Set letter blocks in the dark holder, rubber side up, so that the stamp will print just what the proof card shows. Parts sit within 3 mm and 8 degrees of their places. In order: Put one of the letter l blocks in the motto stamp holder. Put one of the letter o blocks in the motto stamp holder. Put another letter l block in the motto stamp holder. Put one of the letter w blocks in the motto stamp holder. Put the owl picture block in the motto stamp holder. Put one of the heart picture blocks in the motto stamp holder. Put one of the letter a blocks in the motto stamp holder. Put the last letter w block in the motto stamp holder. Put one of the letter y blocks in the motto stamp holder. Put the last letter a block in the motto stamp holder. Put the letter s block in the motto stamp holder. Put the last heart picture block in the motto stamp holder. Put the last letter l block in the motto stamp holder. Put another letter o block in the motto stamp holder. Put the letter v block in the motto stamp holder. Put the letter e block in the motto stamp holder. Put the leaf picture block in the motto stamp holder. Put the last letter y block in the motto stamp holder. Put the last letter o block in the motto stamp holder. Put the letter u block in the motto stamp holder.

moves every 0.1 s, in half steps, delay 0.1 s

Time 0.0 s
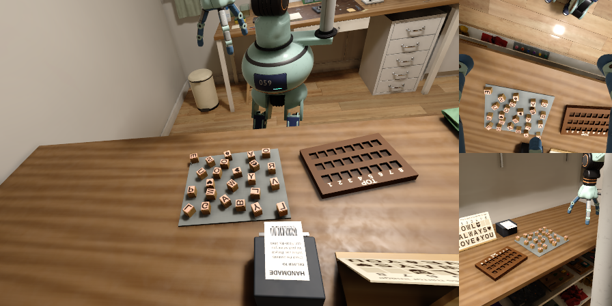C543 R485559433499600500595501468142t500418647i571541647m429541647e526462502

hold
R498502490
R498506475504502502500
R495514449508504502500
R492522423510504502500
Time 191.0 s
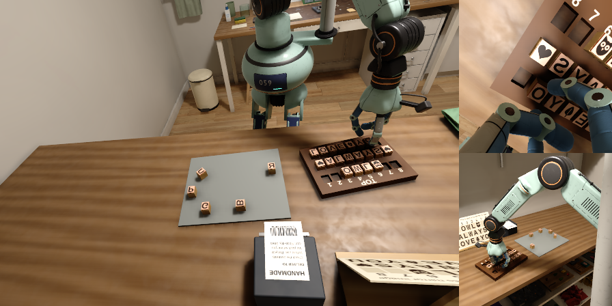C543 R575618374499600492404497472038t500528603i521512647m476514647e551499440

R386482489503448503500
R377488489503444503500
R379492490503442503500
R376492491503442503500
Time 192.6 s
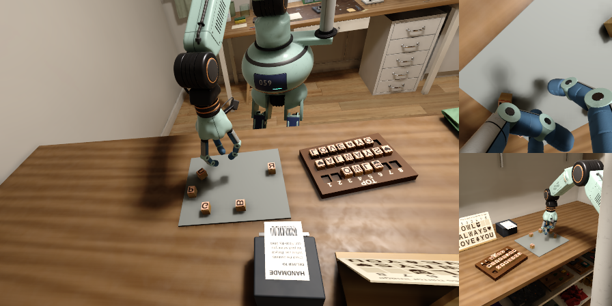C543 R467613366501600499544499410038t500528602i522512647m476514647e498510437

R424512493501464503500
R453514496502476501500
R481508498500488500500
hold
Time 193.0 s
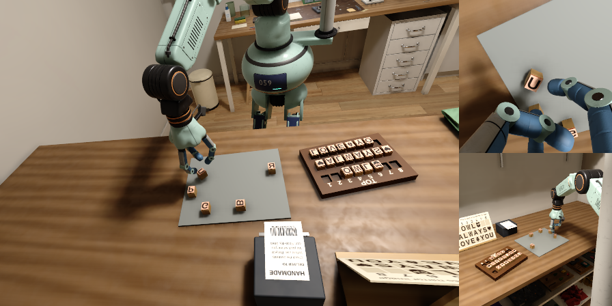C543 R455616365501600500561500421038t500528603i522512647m476514647e492518436

R500500500499500502500
hold
R500502500
R497514507
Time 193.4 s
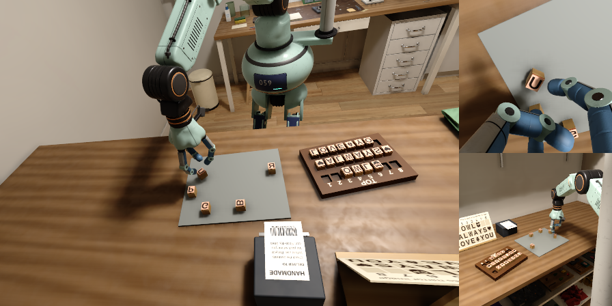C543 R455616365500600500561500421038t500528602i522512647m476514647e492518436

R491526515
R491532514
R495530506
R498526504
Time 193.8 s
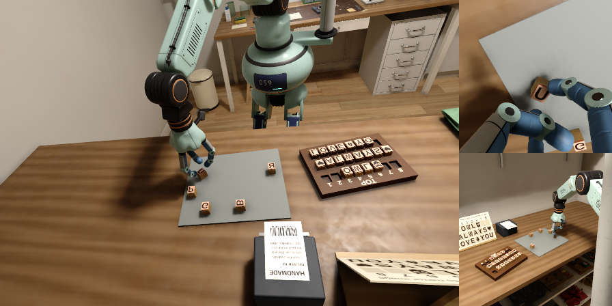C543 R454622368500600500561500421038t500528603i522512647m476514647e491520436

R499522502
R500512500
hold
R500500500
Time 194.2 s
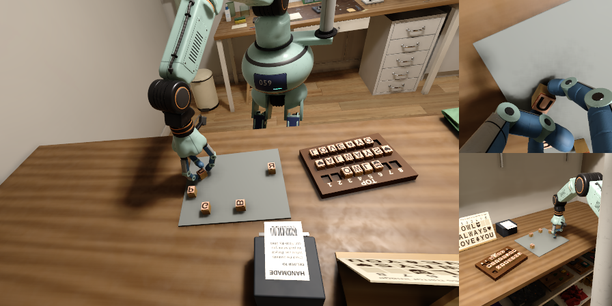C543 R454625368500600500561500421038t500528602i522512647m476514647e490521435

hold
Ri495498500m508495500
hold
hold
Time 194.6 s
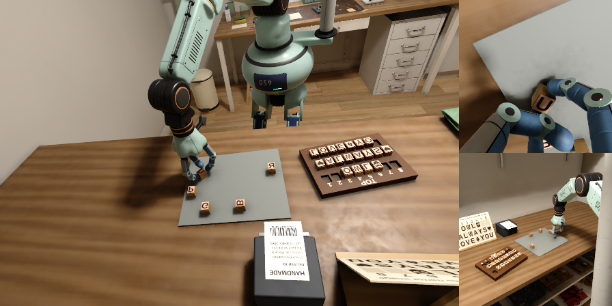C543 R454625368500600500561500421033t500528602i519511647m480511647e490521435

Ri497498500
Ri495498499m506497499
Ri493497498m507497498
Ri492497497m509497497
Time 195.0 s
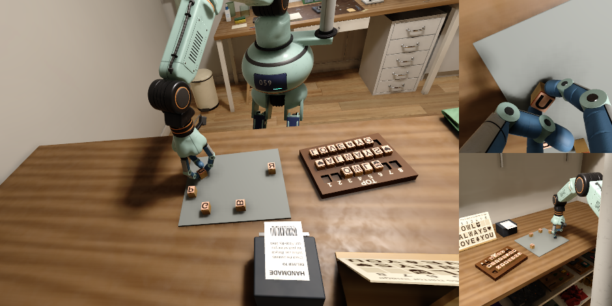C543 R454625368500600500561500421031t500528602i518510648m482509648e490521435

Ri491498496m510498496
Ri490499495m511499495
Ri489500494m512500494
hold
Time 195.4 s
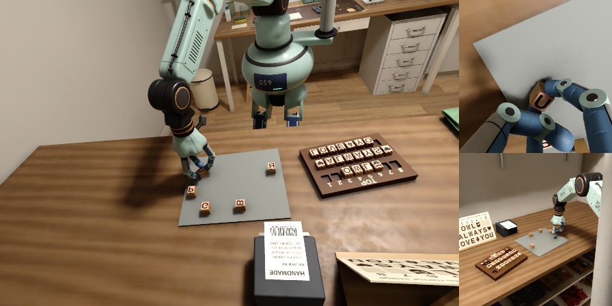C543 R454625368500600500561500421029t500528602i518509647m483508647e490521435

hold
hold
R500482500
R506462501500504500500
R537450502500518500500
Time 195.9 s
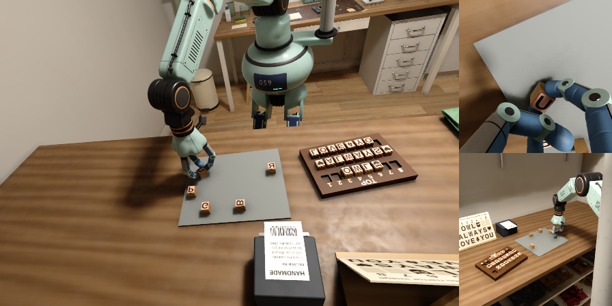C543 R454623368500600500561500420029t500528603i518509646m483509646e491518436

R573452505500536500500
R601462505500548500500
R616478507500552500500
R620488507500552500500
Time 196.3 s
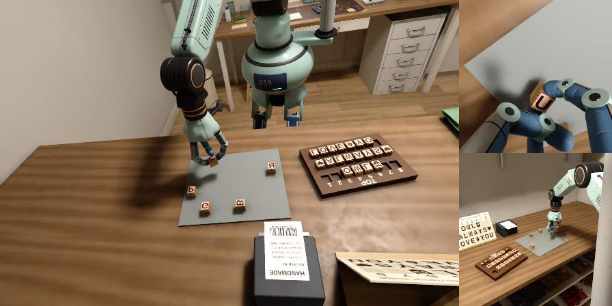C543 R471614369500600499536500407030t500528602i518509646m483509646e502505438

R624492509500554500500
R622494508500556500500
R622494508500556500500
R622494508500554500500
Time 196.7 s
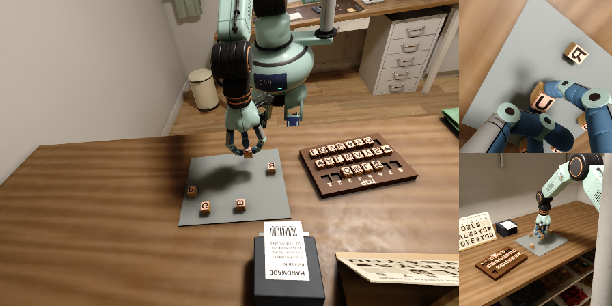C543 R495612370498600499500499400029t500528603i518509646m483509646e512499440

R625496507501556498500
R623496506498556499500
R622498508498556499500
R620498507498554499500
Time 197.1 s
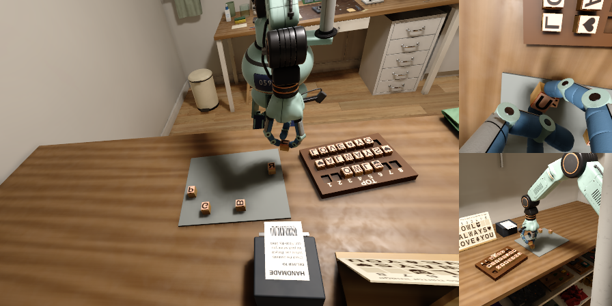C543 R522611371498600499459498409030t500528602i518509646m483509646e525495441

R622498508500556500500
R622500508499556497500
R623502506498556499500
R622502508498554499500
